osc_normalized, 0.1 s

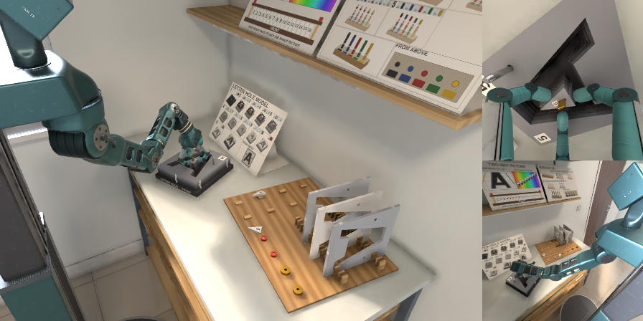R 484 360 907, 3 4 -100, -83 56 0, 39, tips 0 -28 137, 24 14 136, -24 14 136. Base. Camera 55 -792 1713, 42 72 -55, 87 -50 1

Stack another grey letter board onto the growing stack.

[0.000, 0.000, 0.091, 0.000, 0.000, 0.000, 0.46, 0.000, 0.000, 0.000, 0.000, 0.000, 0.000, 0.000, 0.000, 0.000, 0.000, 0.000, 0.000]
